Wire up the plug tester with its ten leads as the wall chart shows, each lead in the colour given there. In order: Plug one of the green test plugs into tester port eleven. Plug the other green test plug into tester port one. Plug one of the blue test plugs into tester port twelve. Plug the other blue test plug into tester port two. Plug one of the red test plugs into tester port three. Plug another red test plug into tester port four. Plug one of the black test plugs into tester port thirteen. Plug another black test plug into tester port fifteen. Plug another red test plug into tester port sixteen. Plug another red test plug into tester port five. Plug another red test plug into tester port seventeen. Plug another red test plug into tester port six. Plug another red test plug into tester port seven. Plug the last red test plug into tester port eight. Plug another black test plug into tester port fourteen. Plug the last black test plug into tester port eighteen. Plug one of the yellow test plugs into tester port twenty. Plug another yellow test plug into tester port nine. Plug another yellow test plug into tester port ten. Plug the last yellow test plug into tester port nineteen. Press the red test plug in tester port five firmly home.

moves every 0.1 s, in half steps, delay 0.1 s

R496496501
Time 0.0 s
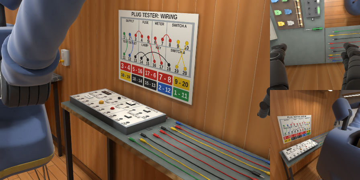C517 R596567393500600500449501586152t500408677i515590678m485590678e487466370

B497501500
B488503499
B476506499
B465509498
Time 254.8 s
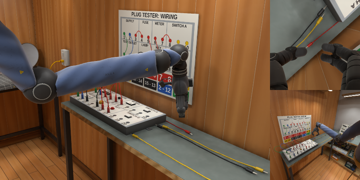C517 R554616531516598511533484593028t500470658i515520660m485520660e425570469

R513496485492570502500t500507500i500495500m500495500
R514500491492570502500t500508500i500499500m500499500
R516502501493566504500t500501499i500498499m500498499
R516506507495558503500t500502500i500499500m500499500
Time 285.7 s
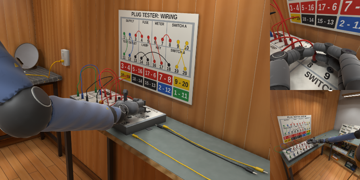C517 R503623573528516595596501472000t500487659i515505660m485512661e439563398

R496514499
R496518499
R496518499
hold
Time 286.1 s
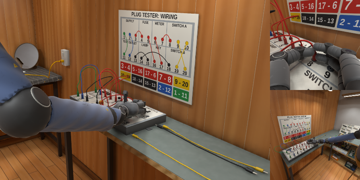C517 R503624573528516595596501472000t500487659i515504660m485512661e438563399

R496506499
R496498499
R496496499
hold
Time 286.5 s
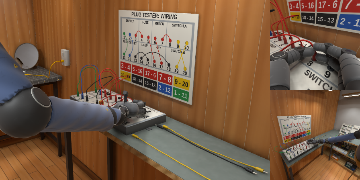C517 R503624573528517595596501471000t500487659i515504660m485512661e438563399

R496496499
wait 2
Rt500510494i500494496m500491495
Rt500504497i500501499m500496497
Rt500497499i500510500m500502499
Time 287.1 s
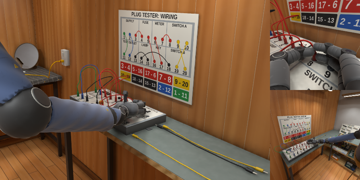C517 R503624573528517595596501471000t500487659i515505660m485513661e438563399

Rt500494500i500512500m500504499
Rt500494500i500511500m500505499
Ri500505501m500503500
Rt500499500
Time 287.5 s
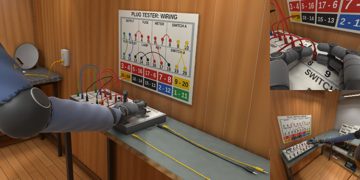C517 R503624573528517595596501472013t500482659i515517660m485517660e438563398

hold
R498496500
R498494498
R497492495
R494488489
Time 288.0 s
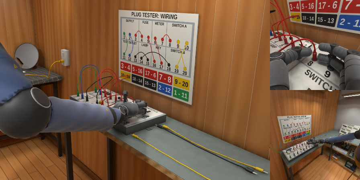C517 R503623572528517595596501472014t500481659i515517660m485517660e438563398

R492484481e506488478
R491478475
R487468464
R481458447
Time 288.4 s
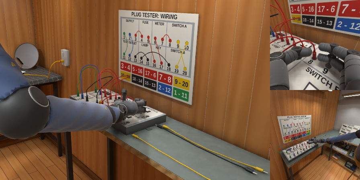C517 R501619567528517594596501471014t500481659i515517660m485517660e439560391

R484454442496506501500
R494454450486518503500
R501458465479530506500e498484462
R506466478474538511500e499494484
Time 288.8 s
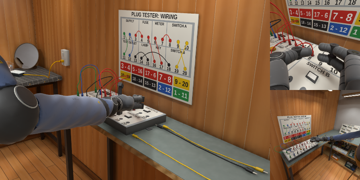C517 R500611556538526589592500460014t500481659i515517660m485517660e438556378

R510472488472544514500e497506507
R511474492473546516500e499514527
R511476492473546518500
R513478491474546522500
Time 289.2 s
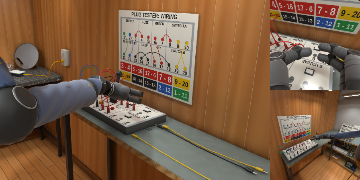C517 R503606552559546566575500434014t500481659i515517660m485517660e437558382

R515480493476546523500
R517480494477546525500
R520484496479548527500
R524486497479550529500
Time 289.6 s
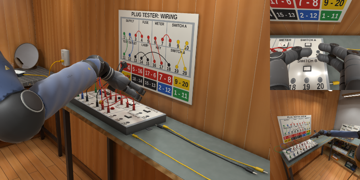C517 R507603549566566537550499414014t500481659i515517660m485517660e436565397

R526490497482550530500
R524494497486548531500
R524498495488548533500
R526500497491550535500
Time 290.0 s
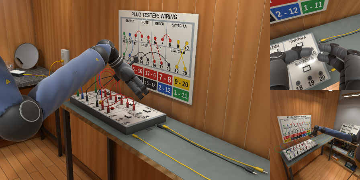C517 R513602547556582510519498402014t500481659i515517660m485517660e424578424

R528504498493552534500
R530506498495554536500
R530508498499554537500
R528510498503552536500
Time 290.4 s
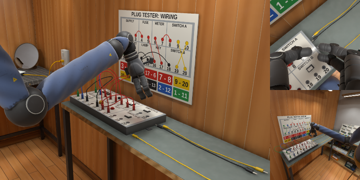C517 R519604545532594491483497402014t500481659i515517660m485517660e422577450

R528512498507552533500
R530512498511554533500
R530516496515554534500
R530520496517554531500
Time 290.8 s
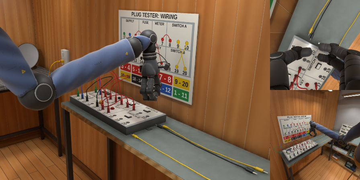C517 R525608544503600492448495415014t500481659i515517660m485517660e423571468

R529524494518550527500
R527530494516540519500
R522536496511528512500
R512540498505514505500
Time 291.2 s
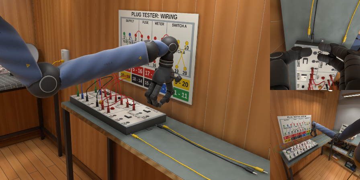C517 R531616544485599506425493434014t500481659i515517660m485517660e425566479

R504532499
R498516500
hold
hold
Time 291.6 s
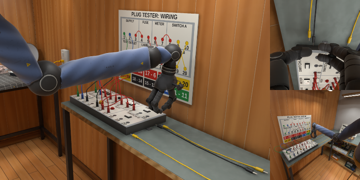C517 R531619543486599506425493434014t500481659i515517660m485517660e425566479

hold
R503506495
R509516486
R518528476
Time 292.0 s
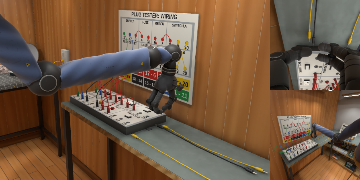C517 R533622541486599506425493434014t500481659i515517660m485517660e425566479

R522536469
R525544464
R525548462500500500500
R521546471
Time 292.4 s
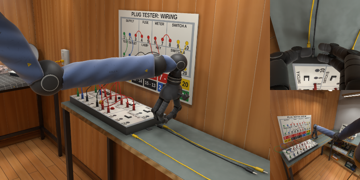C517 R538631535485599506425493434014t500481659i515517660m485517660e428565477

R513540481
R503532493
R500522498
R498510500
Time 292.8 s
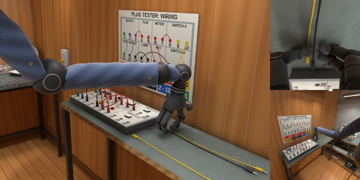C517 R540639533485599506425493434014t500481658i515517660m485517660e430564477

hold
hold
hold
R498500498
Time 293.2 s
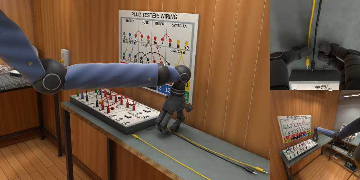C517 R540639533485599506425493434013t500482658i515517660m485517660e430564477

R498502498t500500501
hold
hold
R508500488
R520500478
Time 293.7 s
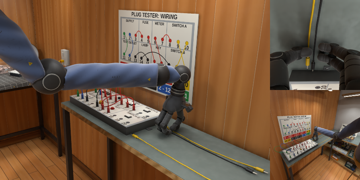C517 R540639533486599507425494434013t500482658i515517660m485517660e430564477

R534500465t500499502
R539498461
R535498462t500498502
R527494472t500497502
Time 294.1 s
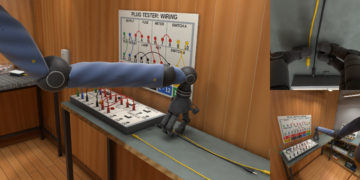C517 R547639526485599507425493434012t500483658i515517660m485517660e436560475

R511482485t500497502
R496468501
R473466526t500499500
R453476548t500501499
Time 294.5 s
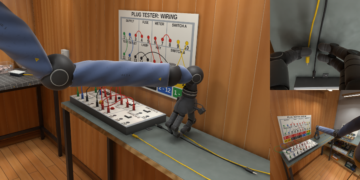C517 R549635524485599507425493434014t500480660i515517660m485517660e435560474

R441484561
R443488560
R454492546
R468494533
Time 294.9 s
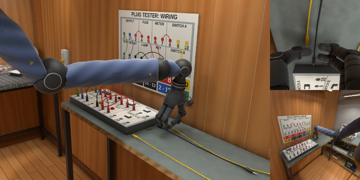C517 R537632537486599506425494434014t500481659i515517660m485517660e428564478

R483496516
R493496506
hold
hold
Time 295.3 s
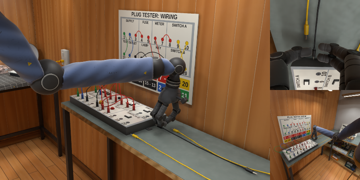C517 R536632539485599506425493434014t500481659i515517660m485517660e427565479

R493504504
R491512508
R491522508
R493526506
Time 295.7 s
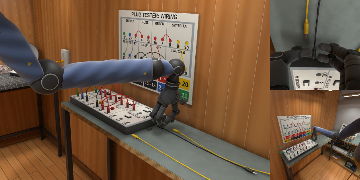C517 R535635540485599506425493434013t500481659i515517660m485517660e427565480

R495524503
R496518503
R496508501
hold
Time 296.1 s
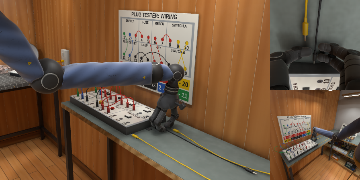C517 R534640540485599506425493434013t500481659i515517660m485517660e426564480

hold
hold
R498500500
R498502500
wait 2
R496502501
R494502501
hold
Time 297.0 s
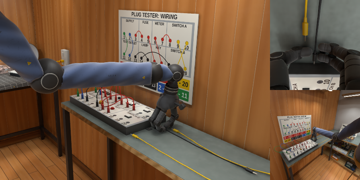C517 R534640540486599506425493434013t500482658i515517659m485517660e426565480

Ri500501502
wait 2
Rt500504500i500496501m500495500
hold
Rt500504500i500496501m500495500
Rt500504500i500496501m500495500
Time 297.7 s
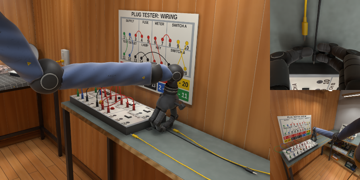C517 R534640540486599506425493434006t500485658i515513659m485513660e426565480

R496500501t500499500i500496501m500501500
Rt500498500i500496501m500501500
Ri500496501
Ri500496501
